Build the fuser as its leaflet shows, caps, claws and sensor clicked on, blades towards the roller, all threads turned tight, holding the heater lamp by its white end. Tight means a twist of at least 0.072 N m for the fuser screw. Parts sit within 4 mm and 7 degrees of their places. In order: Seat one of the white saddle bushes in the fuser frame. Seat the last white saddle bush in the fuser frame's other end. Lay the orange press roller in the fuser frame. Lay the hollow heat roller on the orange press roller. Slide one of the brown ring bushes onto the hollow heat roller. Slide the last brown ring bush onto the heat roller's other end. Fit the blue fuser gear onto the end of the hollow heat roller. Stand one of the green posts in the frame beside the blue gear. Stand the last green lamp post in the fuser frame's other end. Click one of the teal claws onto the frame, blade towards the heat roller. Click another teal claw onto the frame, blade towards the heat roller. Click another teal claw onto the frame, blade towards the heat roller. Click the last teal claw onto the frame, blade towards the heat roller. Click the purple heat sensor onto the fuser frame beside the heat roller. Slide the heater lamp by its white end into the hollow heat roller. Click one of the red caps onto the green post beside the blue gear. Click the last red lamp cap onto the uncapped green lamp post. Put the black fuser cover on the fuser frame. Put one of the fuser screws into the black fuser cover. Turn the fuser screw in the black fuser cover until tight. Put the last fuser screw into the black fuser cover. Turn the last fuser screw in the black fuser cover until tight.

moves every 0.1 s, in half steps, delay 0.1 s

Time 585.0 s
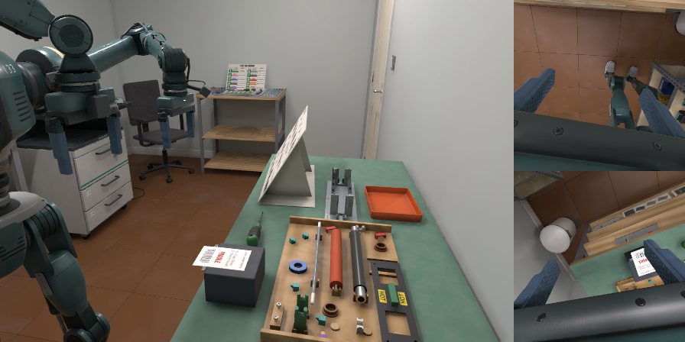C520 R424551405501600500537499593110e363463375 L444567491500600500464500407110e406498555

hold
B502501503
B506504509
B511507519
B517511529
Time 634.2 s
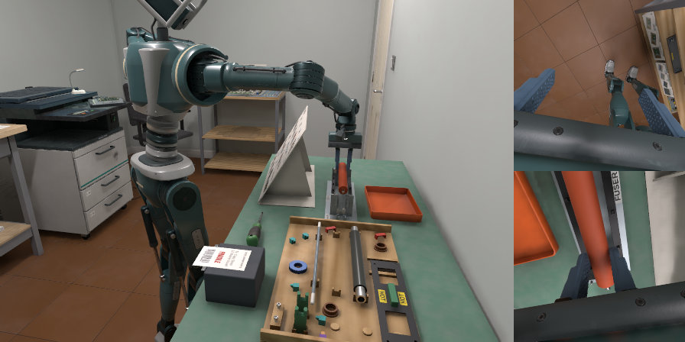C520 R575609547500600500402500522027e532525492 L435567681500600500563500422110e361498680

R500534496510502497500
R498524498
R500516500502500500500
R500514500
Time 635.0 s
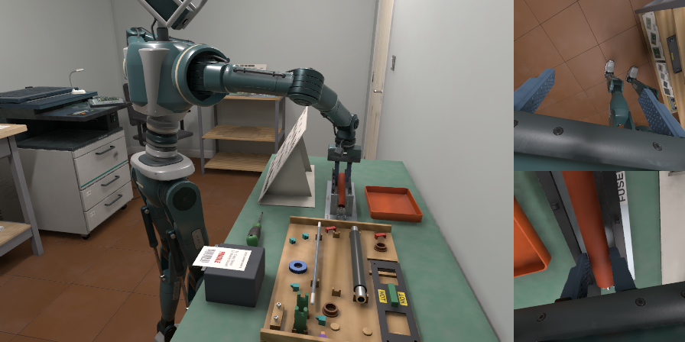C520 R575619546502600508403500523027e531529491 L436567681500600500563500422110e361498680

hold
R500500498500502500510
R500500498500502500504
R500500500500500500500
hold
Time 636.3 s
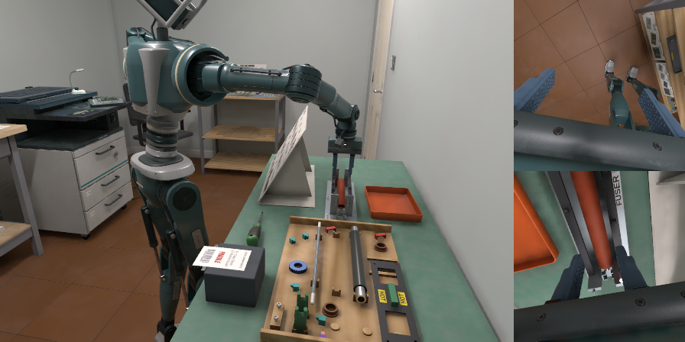C520 R574610542502600508403500523042e529526486 L435567681500600500563500422110e361498680

R492476430
R492486434
R489494418498498502500
R488500395496498502500
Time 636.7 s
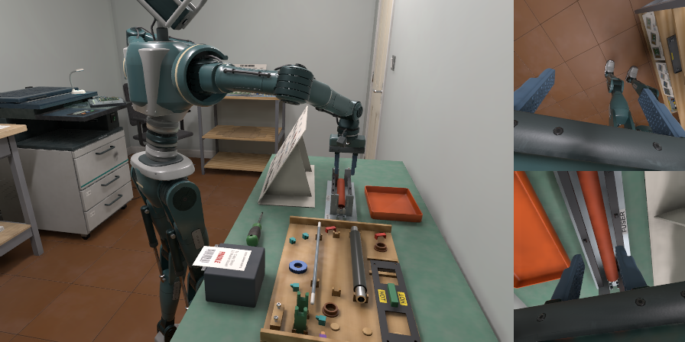C520 R573606528502600508403500523042e522526475 L435567681500600500563500422110e361498680

R485504377496500500500
R483506371496500500500
R483508369496500500500
R485510371496500500500
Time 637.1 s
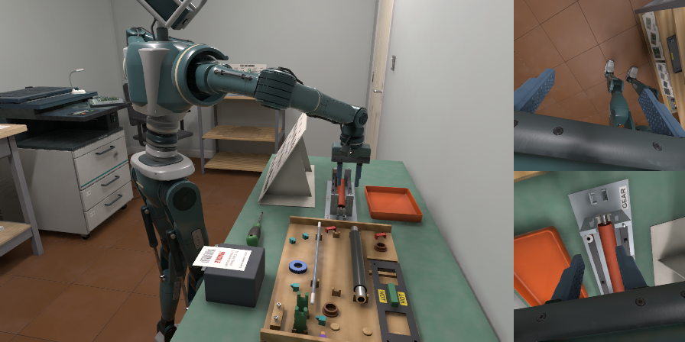C520 R569606502501600505403500522042e510526463 L435567681500600500563500422110e361498680

R485510371496500502500e444508465
R485512371496500502500e452512473
R485514371496500500500
R485518373496498500500
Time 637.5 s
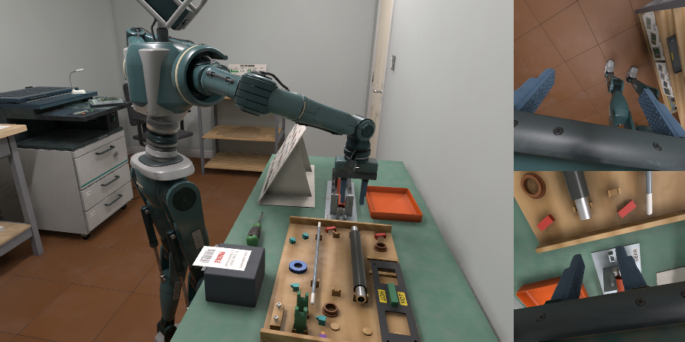C520 R566609474500600503402500522042e498528455 L435567681500600500563500422110e361498680

R483526377496500500500
R486532389496500500500
R489530410496500500500e498508500
R494526436e504510504
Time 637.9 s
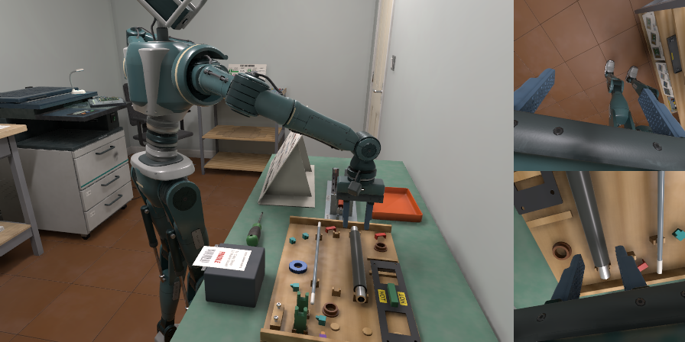C520 R562614450500600501402500522042e494528453 L435567681500600500563500422110e361498680

R498522466
R499518488
hold
hold
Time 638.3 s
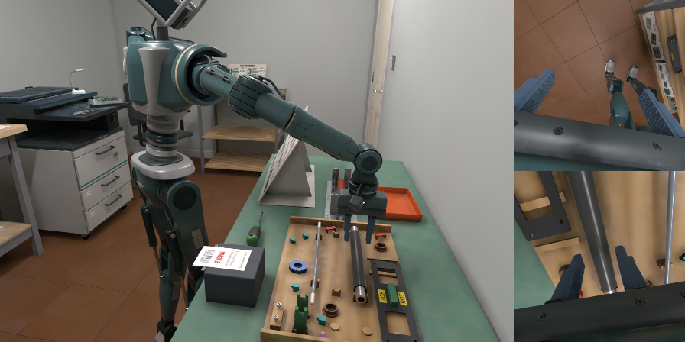C520 R561618443500600500402500522042e495529453 L435567681500600500563500422110e362498680

hold
R500506500498500500500
R500514502
R500526502
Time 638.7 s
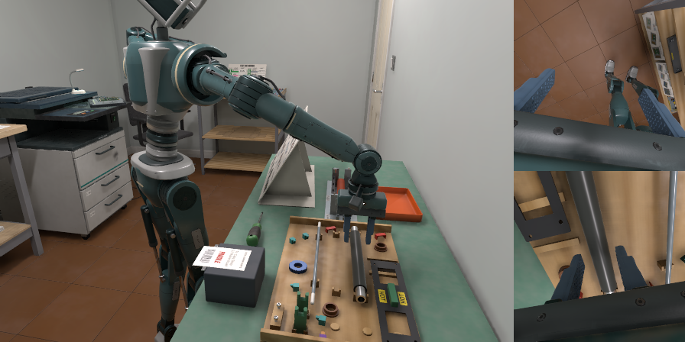C520 R562619443500600499402500522042e495529454 L435567681500600500563500422110e362498680

R500532502
R502522502
R502508500
hold
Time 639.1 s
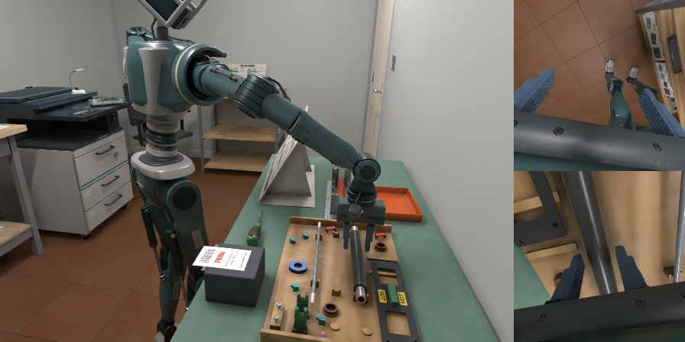C520 R562624444500600499402500522042e499530455 L435567681500600500563500422110e362498680

R500500500500500500460
R500500500500500500460
R500500500500500500461
hold
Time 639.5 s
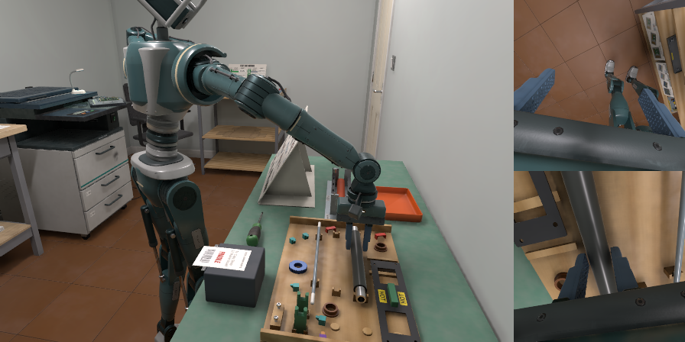C520 R562624444500600499402500522028e499530455 L435567681500600500563500422110e362498680

hold
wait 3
R500488500
R500476500
R500464506
